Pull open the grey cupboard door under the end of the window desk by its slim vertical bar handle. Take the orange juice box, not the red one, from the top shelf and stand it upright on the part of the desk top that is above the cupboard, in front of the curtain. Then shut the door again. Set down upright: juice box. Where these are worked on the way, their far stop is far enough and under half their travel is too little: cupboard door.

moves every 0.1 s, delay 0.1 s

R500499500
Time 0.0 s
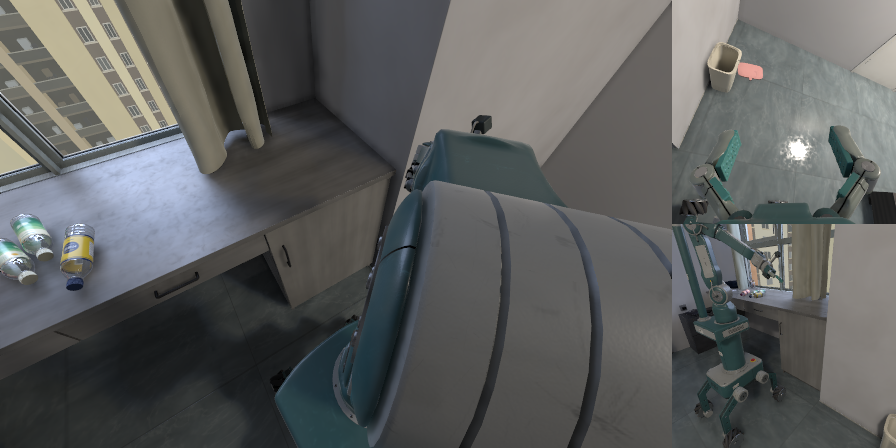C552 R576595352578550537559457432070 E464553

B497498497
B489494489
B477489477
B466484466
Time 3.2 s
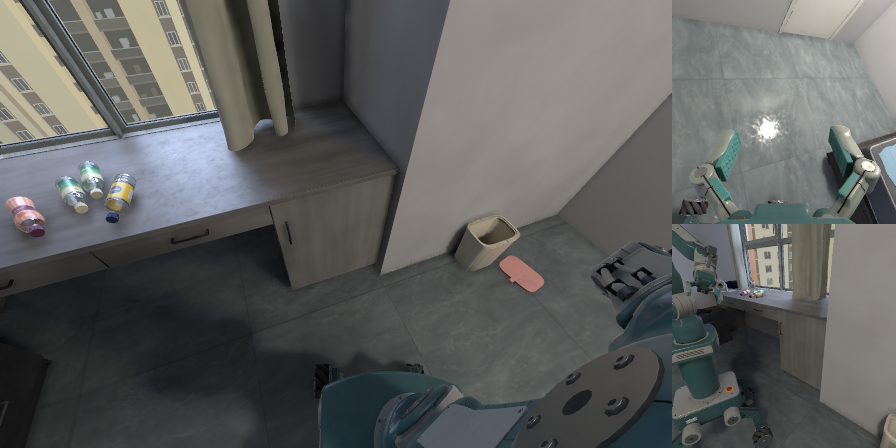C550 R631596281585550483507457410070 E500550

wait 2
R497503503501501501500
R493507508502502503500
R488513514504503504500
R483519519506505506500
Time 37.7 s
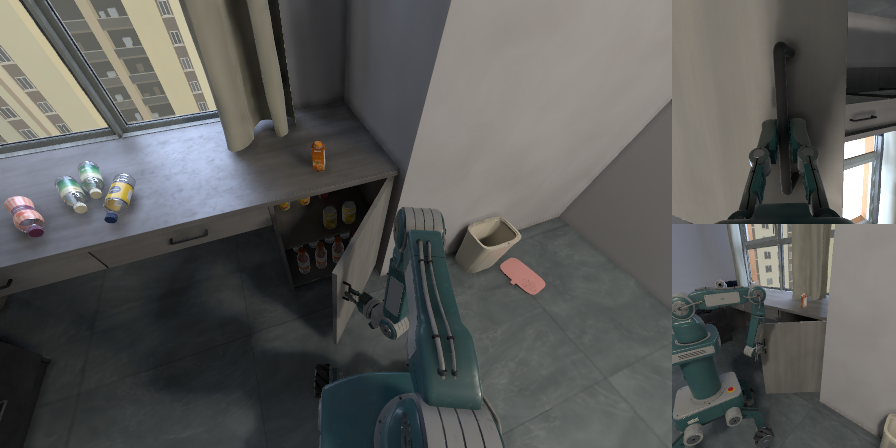C550 R504720359441538571423500436009 E500550

R447498536501511500500
R450498538501511501500
R453498540500511501500
R456497543500511500500
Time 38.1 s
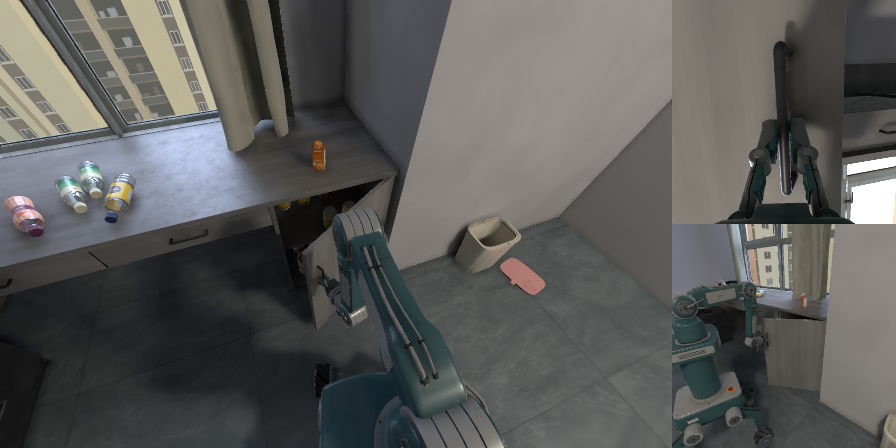C550 R481720375454537580413500450009 E500550

R459497545500511500500
R462497546500511500500
R466497546501511500500
R472497544501510500500
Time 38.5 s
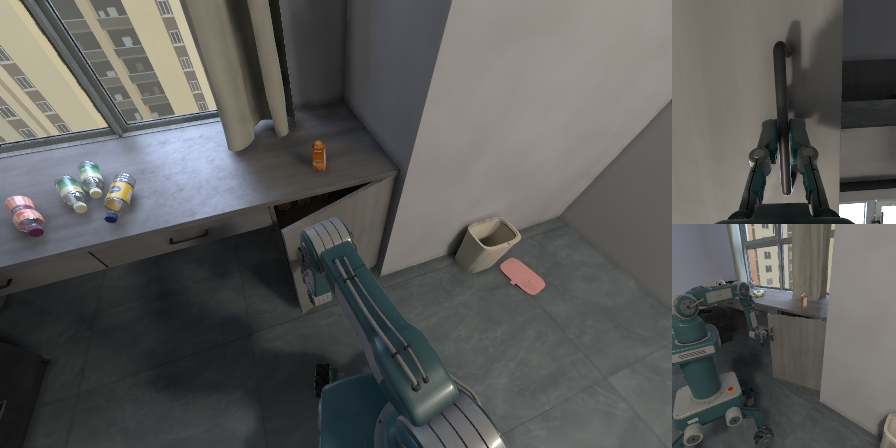C550 R463720395468538587406500466009 E500550

R477497540500508501500
R482496535500507501500
R487496529501506500500
R490496523501504500500
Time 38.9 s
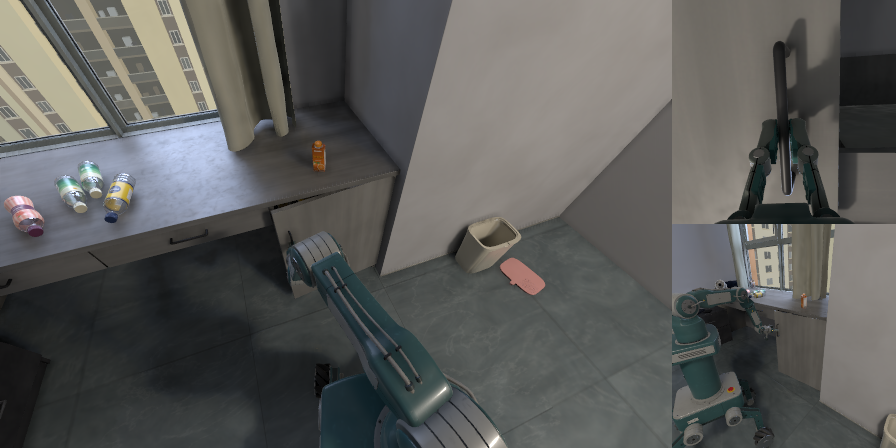C550 R453720412479538590402500478009 E500550

R493496518501503500500
R496496513501502500500
R498496508501502500500
R499496505
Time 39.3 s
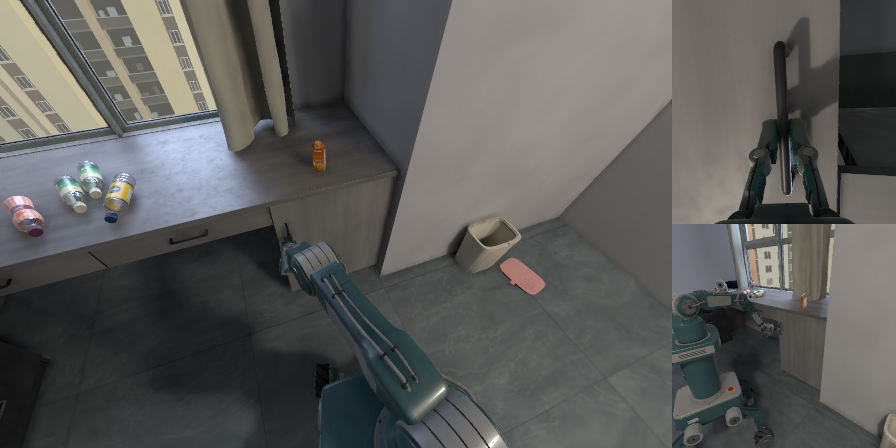C550 R450720419484538591402500483009 E500550

R500496504
hold
hold
R500496504501500500523
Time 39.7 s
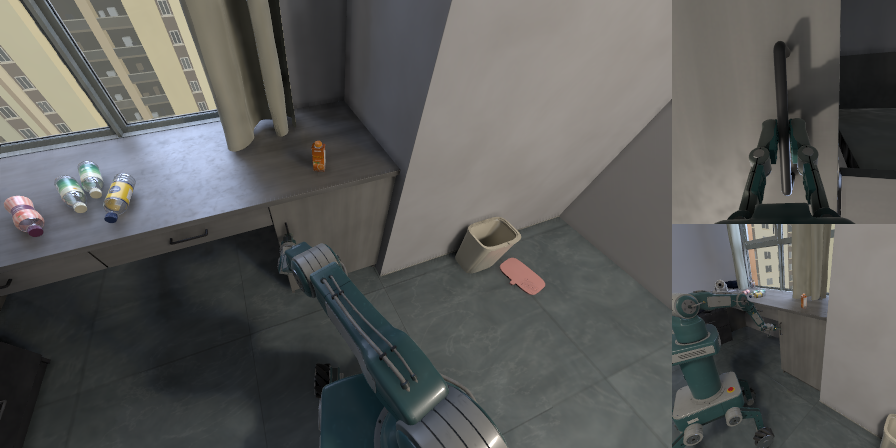C550 R449720419485538591401500483009 E500550

hold
hold
hold
hold
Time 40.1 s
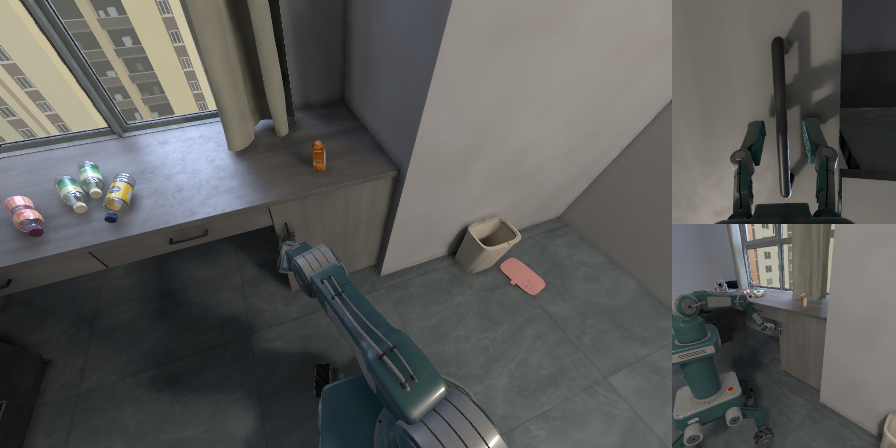C550 R449720420485537591401500483032 E500550

hold
R501497497
R502495493
R503493487500500501503
R504490480
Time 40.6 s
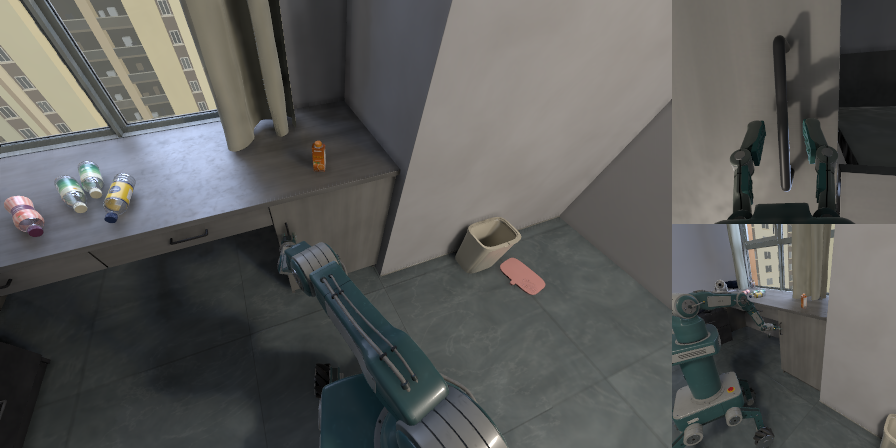C550 R450719417485537591401500483032 E500550

R505487473500500500516
R506485467
R507484464500500500525
R507484464
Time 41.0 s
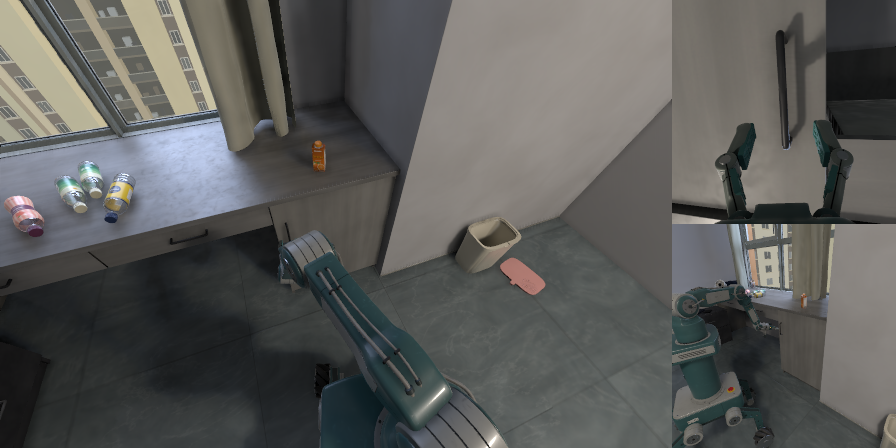C550 R452713404484537591401500483054 E500550

R506485468500500500516
R504488475
R503492484
R502496492
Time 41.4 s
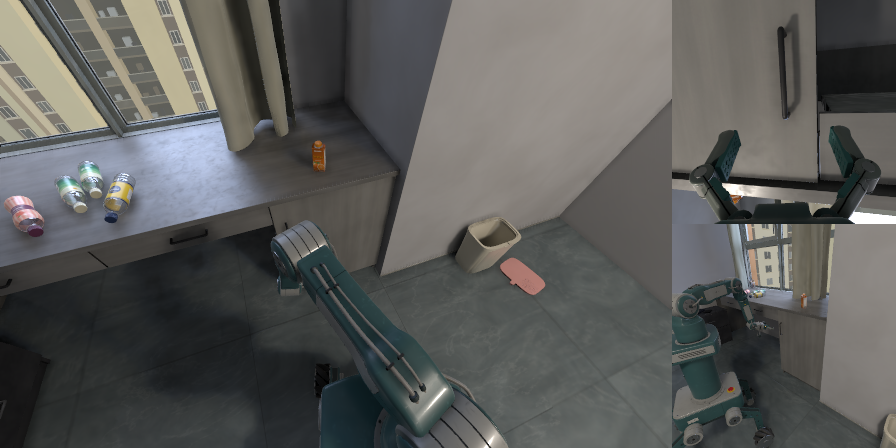C550 R454709393484538591401500483070 E500550

hold
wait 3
R500498500
hold
hold
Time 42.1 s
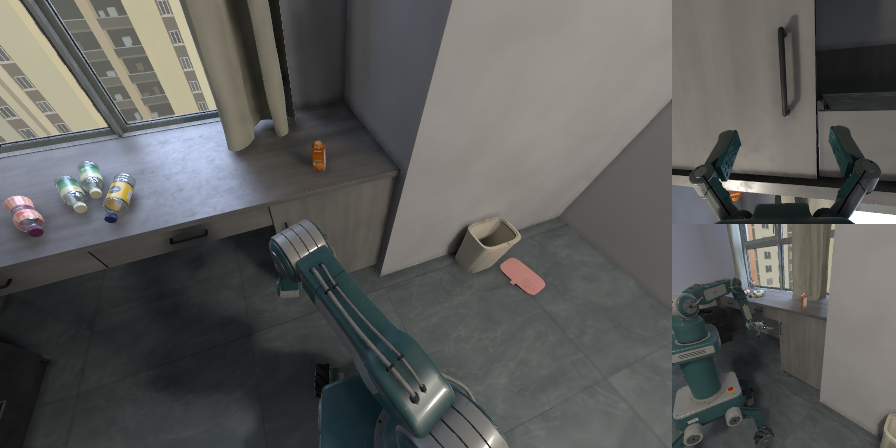C550 R454709393484538591401500483070 E500550

hold
hold
hold
hold
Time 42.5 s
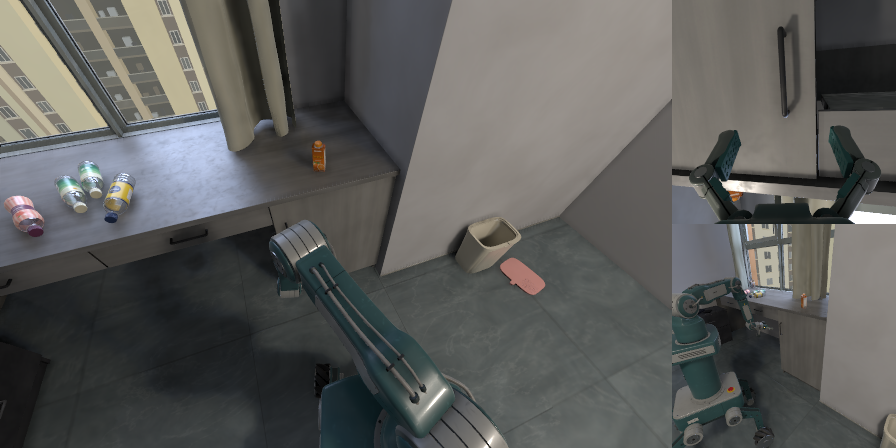C550 R454709393484538591401500483070 E500550

hold
hold
hold
hold
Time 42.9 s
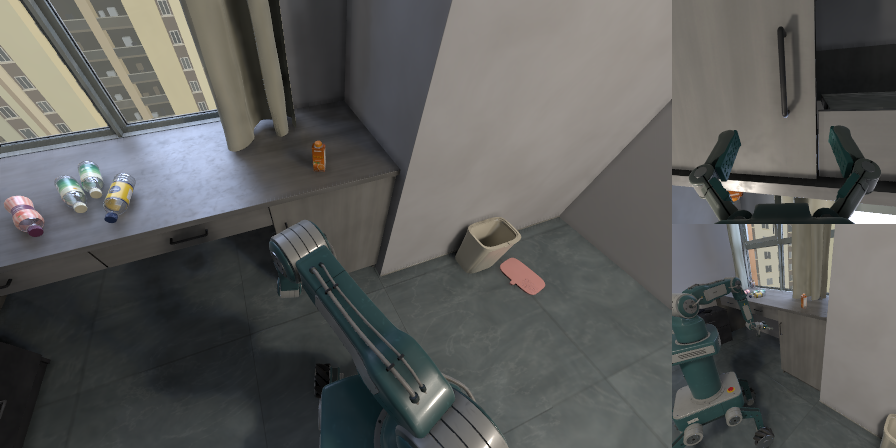C550 R454709393484538591401500483070 E500550

done
